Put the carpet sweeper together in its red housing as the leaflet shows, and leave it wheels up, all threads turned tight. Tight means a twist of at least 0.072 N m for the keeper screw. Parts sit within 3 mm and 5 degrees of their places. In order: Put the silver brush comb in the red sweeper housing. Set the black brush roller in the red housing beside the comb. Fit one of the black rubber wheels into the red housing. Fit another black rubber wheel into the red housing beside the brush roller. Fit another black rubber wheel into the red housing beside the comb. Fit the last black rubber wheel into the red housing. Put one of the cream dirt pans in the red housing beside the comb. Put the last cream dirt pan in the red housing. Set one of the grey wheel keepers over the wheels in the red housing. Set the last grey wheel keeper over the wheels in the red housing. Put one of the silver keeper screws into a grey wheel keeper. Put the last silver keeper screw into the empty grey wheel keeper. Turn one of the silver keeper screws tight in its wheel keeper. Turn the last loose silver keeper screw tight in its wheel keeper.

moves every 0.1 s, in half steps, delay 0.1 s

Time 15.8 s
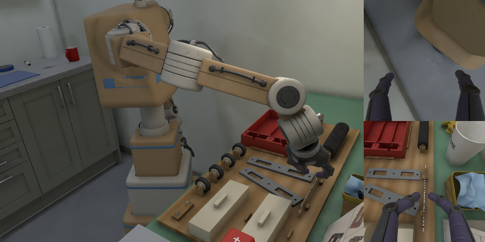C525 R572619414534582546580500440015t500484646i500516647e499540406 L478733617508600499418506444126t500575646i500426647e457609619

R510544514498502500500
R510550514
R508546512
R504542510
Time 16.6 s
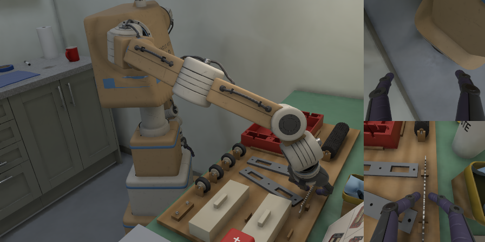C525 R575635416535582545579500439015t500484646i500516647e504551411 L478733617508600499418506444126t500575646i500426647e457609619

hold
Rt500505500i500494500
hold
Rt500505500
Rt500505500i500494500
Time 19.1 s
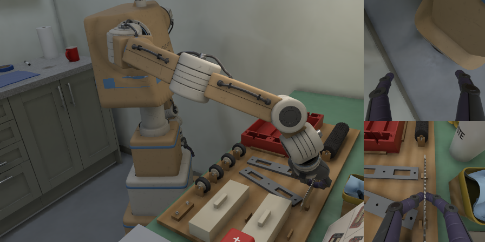C525 R575624417535582545579499439000t500493645i500506646e501543408 L478733617508600499418506444126t500575646i500426647e457609619

R506444560
R510466592
R513484612
R515494624
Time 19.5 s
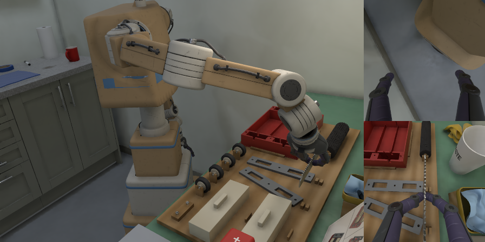C525 R578617434535582545579500439000t500493645i500506646e500539407 L478733617508600499418506444126t500575646i500426647e458609619

R515496624e530502520
R513498626e536500528
R513496628
R513496624
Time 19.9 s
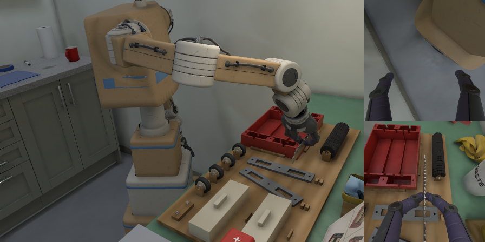C525 R581617456535582545579500439000t500493645i500506646e506540412 L478733617508600499418506444126t500575646i500426647e457609619

R515496626
R515496622e548524556
R513498622e546540562
R511500608e540544562
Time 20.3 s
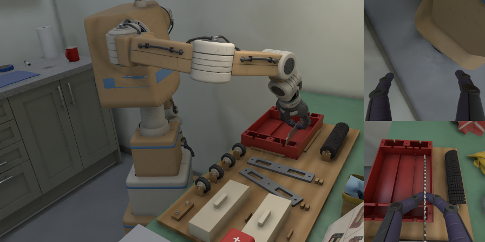C525 R584617481535582545579500439000t500493645i500506646e516544423 L478733617508600499418506444126t500575646i500426647e457609619

R510504594e534540560
R506514560e520540544
R502524530e508540528
R498518508
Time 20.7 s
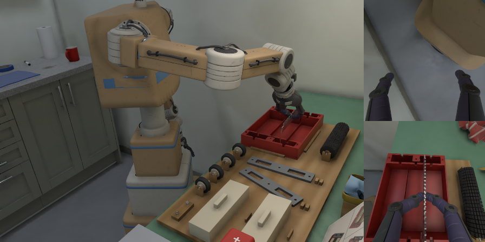C525 R586619498534582545579500439000t500493645i500506646e520553432 L479733617508600499418506444126t500575646i500426647e457609620

hold
hold
hold
R498498500
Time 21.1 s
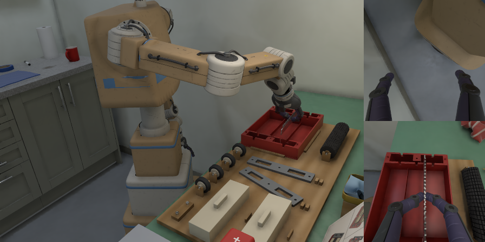C525 R586621498535582545579500439000t500493645i500506646e520554433 L478733617508600499418506444126t500575646i500426647e457609620

hold
R498498498
R498500498
hold
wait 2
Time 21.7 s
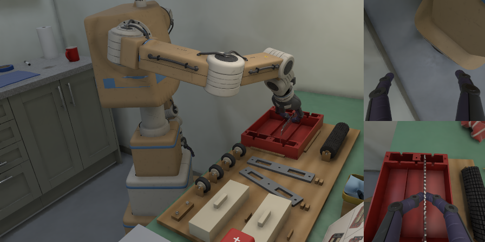C525 R586622498535582545579500439000t500493645i500506646e520554433 L478733617508600499418506444126t500575646i500426647e457609620

hold
hold
hold
R496500500500502500500
R496502500502504500500
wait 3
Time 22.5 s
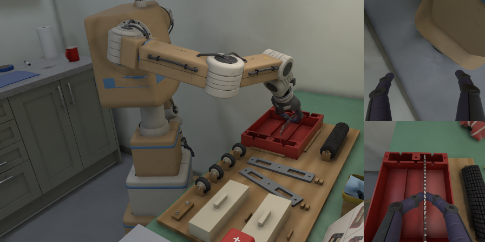C525 R586622498536582545578500438000t500493645i500506646e519555432 L478733617508600499418506444126t500575646i500426647e457609620

R498506500e498516504
R498516500e494528506
R496524500
R498522500
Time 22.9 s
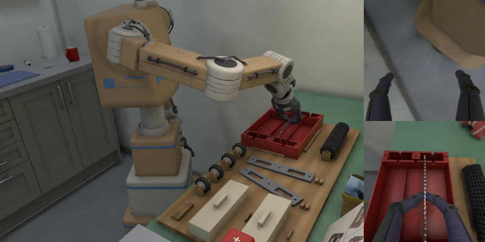C525 R586625498535582545578500438000t500493645i500506646e519559433 L478733617508600499418506444126t500575646i500426647e457609620

R498524500
R498522500e496522508
R496522500e494526508
R496518500e496522508
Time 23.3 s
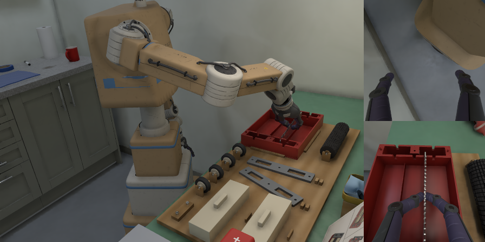C525 R586631498535582545578501438000t500493645i500506646e518563434 L479733617508600499418506444126t500575646i500426647e457609620

R498510500
hold
hold
Rt500517491i500474484
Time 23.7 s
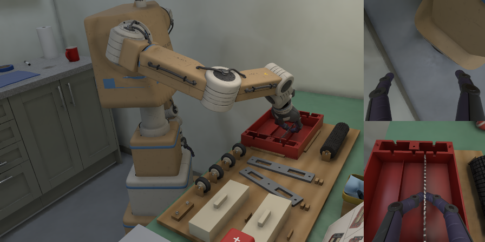C525 R586632498536582545578500438000t500493645i500506646e518564435 L478733617508600499418506444126t500575646i500426647e457609620

Rt500506498i500490496
Rt500499500i500501500
Rt500497500i500503500
Rt500495499i500505500
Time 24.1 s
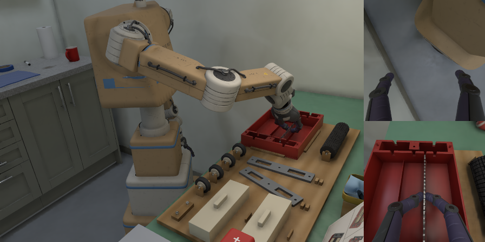C525 R586632498535582545578500438000t500491646i500508647e518564435 L478733617508600499418506444126t500575646i500426647e457609620

Rt500491500i500509500
Rt500493500
Rt500497501i500505500
Ri500501500
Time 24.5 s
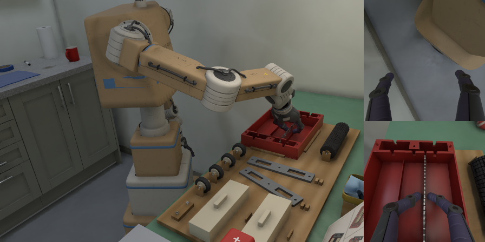C525 R586632498535582545578500438016t500483646i500516647e518564435 L478733617508600499418506444126t500575646i500426647e457609620

hold
hold
hold
R496478500
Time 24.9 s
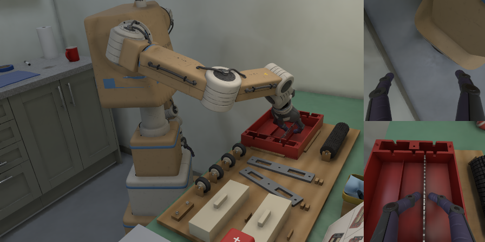C525 R586632498535582545578500438015t500484646i500516647e518564435 L478733617508600499418506444126t500575646i500426647e457609620

R496458500
R498438500e504482496
R500430498498500498500t500494500i500505500e506480498
R512428492496500496500t500482500i500517500
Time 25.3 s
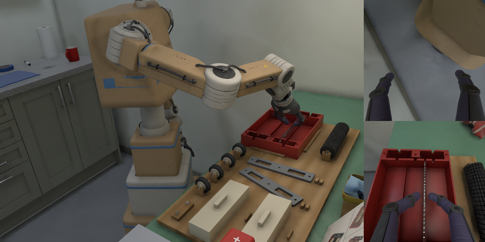C525 R586622498536582545578500438017t500483646i500517647e518561433 L479733617508600499418506444126t500575646i500426647e457609619

R526434480492500492500t500478500i500521500
R550452462486498486500
R570472444478498478500
R584488434474498474500i500504500
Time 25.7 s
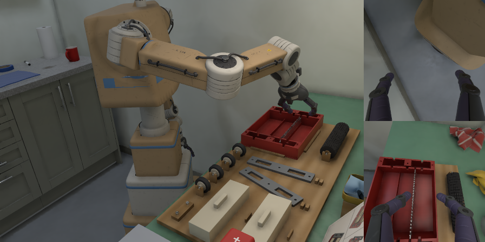C525 R596612491544582538578486439058t500462646i500536647e521554434 L478733617508600499418506444126t500575646i500426647e457609619

R588496432474498472500
R578508438476498474500
R560520450480500480500
R536530470488500486500
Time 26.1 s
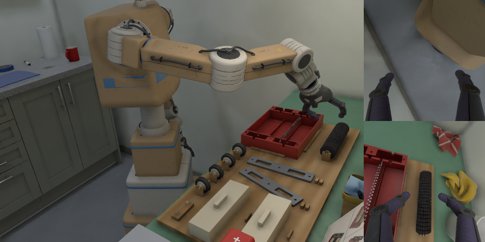C525 R613614478556579526575464444060t500461646i500538647e523553439 L479733617508600499418506444126t500575646i500426647e457609619

R514534488
R500522498
hold
hold
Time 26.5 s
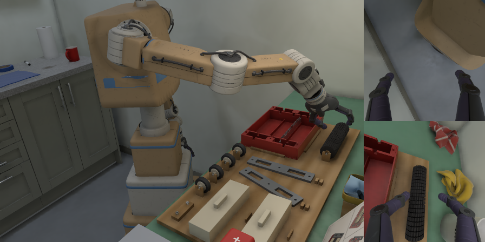C525 R615618476559577524574461445060t500461646i500538647e523555440 L478733617508600499418506444126t500575646i500426647e457609619

hold
hold
R498498500
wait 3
R496514498500502500500
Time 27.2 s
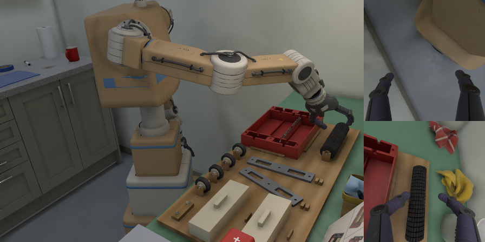C525 R615619476559577524574461445060t500461646i500538647e523555440 L478733617508600499418506444126t500575646i500426647e457609619

R496532498
R496542498
R496538500
R496534498
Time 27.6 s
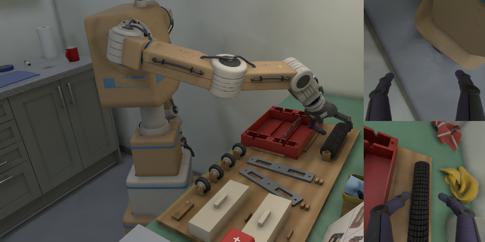C525 R615626476559577524574461445060t500461646i500538647e522559442 L479733617508600499418506444126t500575646i500426647e457609619

R496526498
hold
R498502500
hold
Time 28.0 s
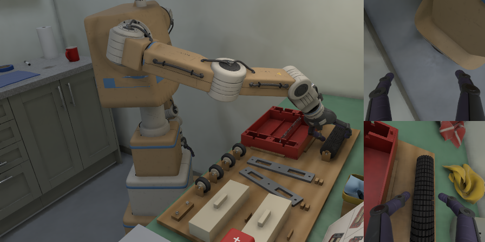C525 R615630476559577524574461444060t500461646i500538647e522561443 L478733617508600499418506444126t500575646i500426647e457609619

Rt500506500i500494500
Rt500512500i500488500
Rt500512500i500488500
Rt500507498i500490498
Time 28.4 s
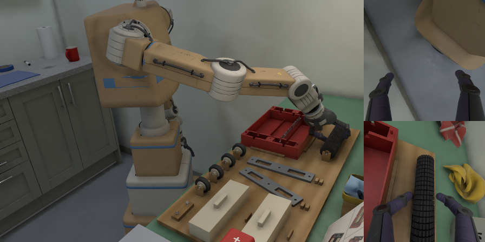C525 R615630476559578524574461445041t500471646i500529647e522561443 L479733617508600499418506444126t500575646i500426647e457609619

Rt500514495i500478493
Rt500516495i500476492
Rt500518495i500474491
Rt500519494i500473490
Ri500474490
Rt500517495i500475491
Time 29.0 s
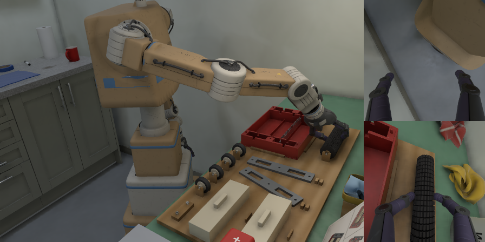C525 R615630476559577524574461445037t500473645i500526646e522561443 L478733617508600499418506444126t500575646i500426647e457609619

hold
hold
Rt500516495i500476492
R496494500
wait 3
R498480500e504482496
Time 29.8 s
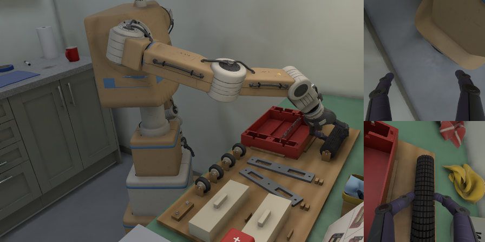C525 R614630476559577524574461445037t500473645i500526646e522561443 L478733617508600499418506444126t500575646i500426647e457609619

R496462502e504476488
R492444504
R482442510
R462454528i500477492
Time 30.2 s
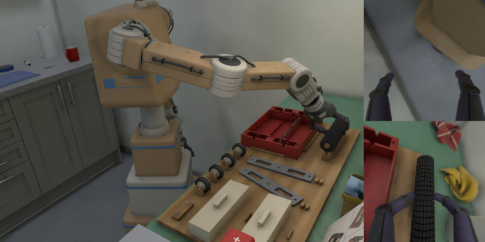C525 R613621477559577524573461444037t500473645i500526646e522557438 L478733617508600499418506444126t500575646i500426647e457609620

R440472544
R422488558
R414496564e486514482
R414500566
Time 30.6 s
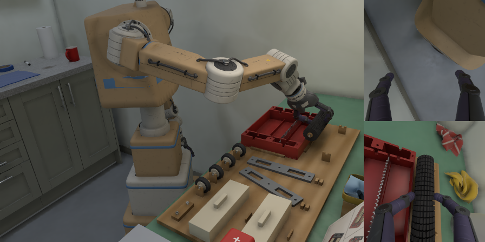C525 R599618488559577523573460444037t500473645i500526646e518559432 L478733617508600499418506444126t500575646i500426647e457609620

R416502564
R422502560
R436500550
R452500536e498524516
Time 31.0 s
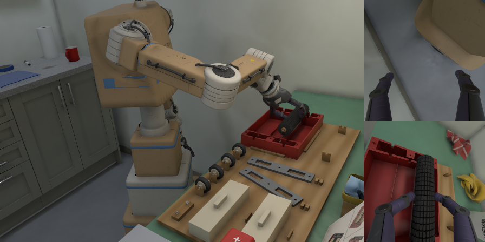C525 R582619500559577524573461445037t500473645i500526646e517562433 L478733617508600499418506444126t500575646i500426647e457609619

R466498526e496530516
R482498512
R492498504
hold
